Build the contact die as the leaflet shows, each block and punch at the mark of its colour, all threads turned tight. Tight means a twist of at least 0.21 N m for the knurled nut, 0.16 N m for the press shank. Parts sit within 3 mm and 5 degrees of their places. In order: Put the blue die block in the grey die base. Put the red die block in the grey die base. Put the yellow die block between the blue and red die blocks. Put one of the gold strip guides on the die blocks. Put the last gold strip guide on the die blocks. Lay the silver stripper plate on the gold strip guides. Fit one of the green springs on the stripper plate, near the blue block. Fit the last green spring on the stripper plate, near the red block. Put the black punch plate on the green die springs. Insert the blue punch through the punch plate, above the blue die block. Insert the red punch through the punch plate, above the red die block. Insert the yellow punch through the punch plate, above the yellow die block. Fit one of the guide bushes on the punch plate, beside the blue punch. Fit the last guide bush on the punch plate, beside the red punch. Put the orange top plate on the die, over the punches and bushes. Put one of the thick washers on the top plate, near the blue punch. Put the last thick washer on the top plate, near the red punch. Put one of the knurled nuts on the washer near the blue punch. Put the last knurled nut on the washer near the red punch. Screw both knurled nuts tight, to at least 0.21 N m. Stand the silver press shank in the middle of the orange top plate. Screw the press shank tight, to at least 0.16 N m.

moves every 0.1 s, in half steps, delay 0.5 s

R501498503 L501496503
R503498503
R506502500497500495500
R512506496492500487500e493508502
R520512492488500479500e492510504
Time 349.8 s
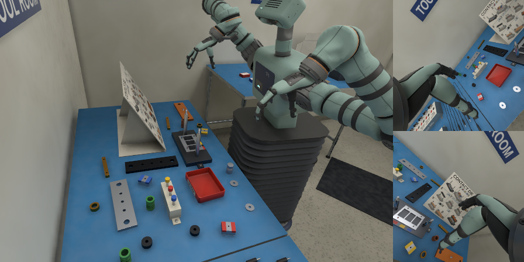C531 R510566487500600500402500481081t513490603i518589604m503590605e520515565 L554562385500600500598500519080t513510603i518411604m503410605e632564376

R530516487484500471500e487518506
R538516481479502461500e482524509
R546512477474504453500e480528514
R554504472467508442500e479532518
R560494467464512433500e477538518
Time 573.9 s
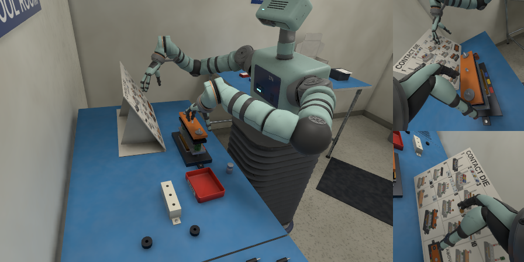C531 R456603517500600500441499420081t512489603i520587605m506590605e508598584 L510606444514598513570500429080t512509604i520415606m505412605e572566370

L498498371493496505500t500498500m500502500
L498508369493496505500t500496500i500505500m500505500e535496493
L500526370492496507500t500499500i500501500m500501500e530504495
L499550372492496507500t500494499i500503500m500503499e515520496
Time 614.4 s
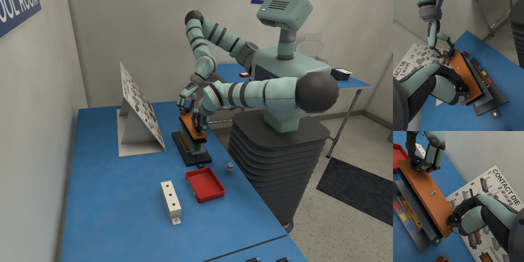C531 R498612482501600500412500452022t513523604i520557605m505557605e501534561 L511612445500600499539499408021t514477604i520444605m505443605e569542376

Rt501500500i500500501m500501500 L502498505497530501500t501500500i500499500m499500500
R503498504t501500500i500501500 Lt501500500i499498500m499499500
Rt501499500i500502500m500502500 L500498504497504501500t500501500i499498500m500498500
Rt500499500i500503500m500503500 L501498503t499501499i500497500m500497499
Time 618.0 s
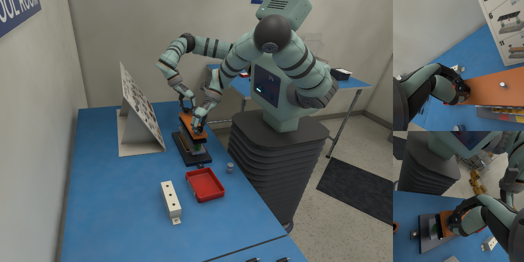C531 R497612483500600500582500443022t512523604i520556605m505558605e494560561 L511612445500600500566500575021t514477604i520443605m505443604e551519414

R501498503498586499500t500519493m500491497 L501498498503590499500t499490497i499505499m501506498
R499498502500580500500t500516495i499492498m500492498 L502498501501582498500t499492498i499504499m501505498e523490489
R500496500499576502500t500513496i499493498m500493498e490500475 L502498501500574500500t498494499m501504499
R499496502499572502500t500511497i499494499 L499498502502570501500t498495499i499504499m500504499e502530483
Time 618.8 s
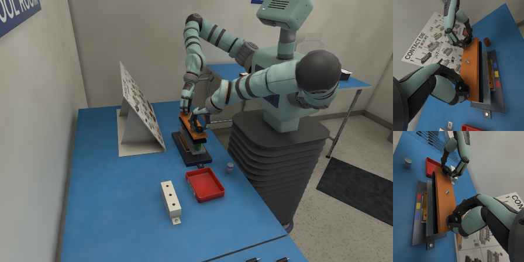C531 R498612483501600501453501412021t513523604i520556605m506558605e502539572 L511612445501600499582498442022t513477604i520443605m505442605e569532381

R500498504502608501500t501515496i498493498m500493498 L501498503503612499500t498488497i499506498m500506498
R500496504501588503500t501517495m500492498 L500498504501602498500t498486496i499507498m500507498
R500496504499562502500t500511497i499495499m500495499e535466430 L502498505500582500500t499491498i500505499m500505499e445534542
R502496505500532500500t500502500i500499500m500499500 L502496505500550500500t500498500i500501500m500501500
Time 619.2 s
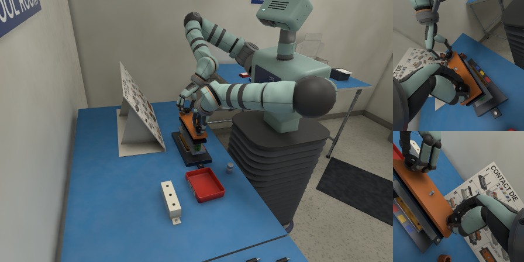C531 R498612482501600500409501458022t513523604i521557605m505558605e500536560 L511612445501600498532498405022t514477604i520443605m505443605e568544376

R503496504500510500500t500499500i501501500m500501500 L502496505498522499500t501501500i500499500m500499500
R503498504500502500500t500499500i500502500m500502500 Lt500501500i500498500m500498500
Rt500498500i500503500m500503500 Lt500502500i500497500m500498500
Rt500498500i500503500m500503500 Lt499502500i500497500m500497500
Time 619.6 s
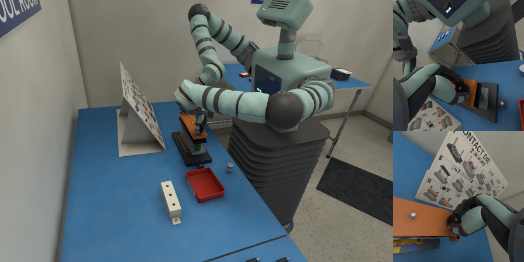C531 R498612482500600500404500529022t513522604i520556605m505557605e506525536 L511612444500600500456500410021t513477604i519444605m505443605e556556381

R501496503t500497500i500503500 Lt499503500i500496500m500497500
Ri500503500m500502500 Lt499503499
R502498501498486499500t500498500 L502498501500486500500
R502498501498466499500i500502500m500502500 L502498501500466500500t499501500i500499500m500499500
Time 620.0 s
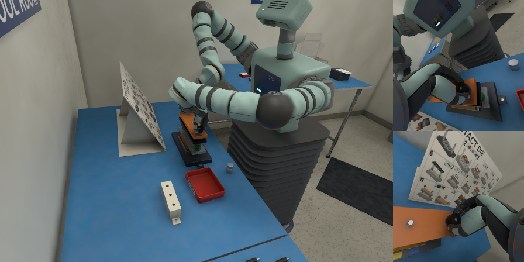C531 R498612483500600500407500538026t513520604i521558605m506559605e509522530 L511612445500600500442500419026t515480604i520442605m505441605e552558385

R502496501500438500500t500499500 L502498501500438500500
R501498503500410500500 L502496501500410500500t499501501m500499500
R501498503497392501500 L501496503499392502500
R503498504497388501500 L501498503499388502500e557452471
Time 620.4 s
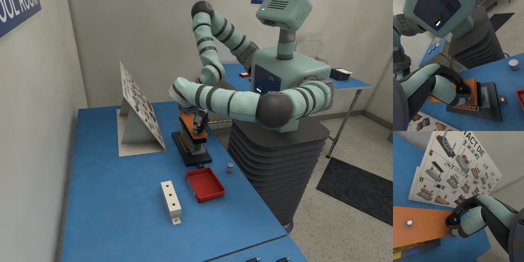C531 R497612483500600500407500536032t513517604i520561605m506562605e509522531 L511612445500600500443500418032t514483604i520438605m505438605e552558385

R502498505499396502500 L501496503502396501500
R500498504500408500500 L503494504502410501500
R499498502498416499500e509518558 L504496502500418500500e508436520
R500498500498420499500 L503498499500420500500
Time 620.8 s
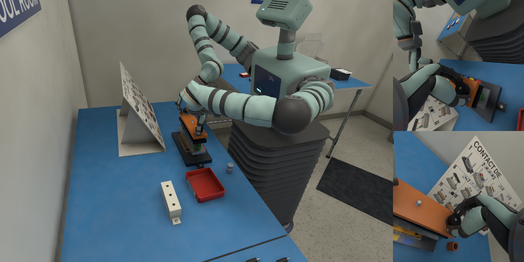C531 R497612482501600500402501483034t513516604i521563605m506563605e504527544 L511612444501600499494499400034t513484604i520437605m505437605e560557378

R502498501499422497500 L503498499500422500500
R501496498498420499500e496524516 L502496501499420502500
R499496497497416501500e482570518 L499496502499414502500
R500496500500412500500 L499496502499410502500
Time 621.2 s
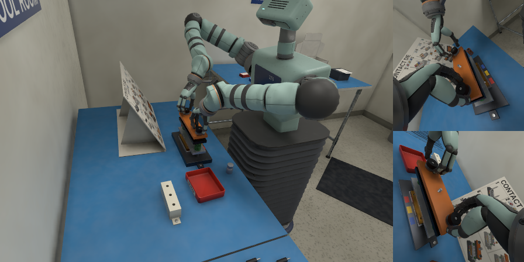C531 R498612483500600501440501420034t513516604i521563605m506563605e501537567 L511612445501600499564499423035t513485605i520437605m505437605e570545375

R501496503500402500500 L499496502500404500500
R504496500498392499500 L499496502500394500500
R507498499498390499500t500505500i499495500m500495500 L502496501497388501500t500494500i500505500m500505500
R504498500500394500500 L504496500497390501500
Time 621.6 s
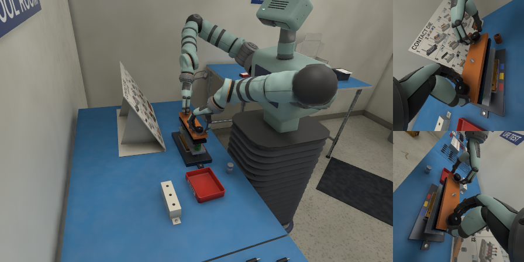C531 R497612483500600500496500400034t513516604i521563605m506563605e502539573 L511612445501600500596499473035t513485605i520437605m505437605e568538378

R503498499500414500500i500495500m500495500 L504496500498408499500t500494500i500505500m500505500e465456605
R503496499500448500500t499500500i500499500m500499500 L504498502498438499500t500496499i500501500m500501499e484456590
R504496500501478503500t500507499i500496499m500496499 L502496501498468499500t501487496i499505499m500505498e497462568
R504498502501498503500t501518495i499491498m499491497 Lt502480494i499508498m499508497
